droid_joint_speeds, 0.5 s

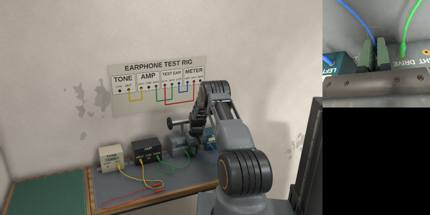R joints 75 61 75 2 39 -14, 218 -547 822, 4 -8 -100, 88 47 0, 8. Torso joints 541. Base. Camera 170 579 1526, 17 -91 -38, -98 -18 -3

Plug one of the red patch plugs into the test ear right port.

[0.00, 0.00, 0.00, 0.00, 0.00, 0.00, 0.79, 0.000, 0.000, 0.000, 0.000]
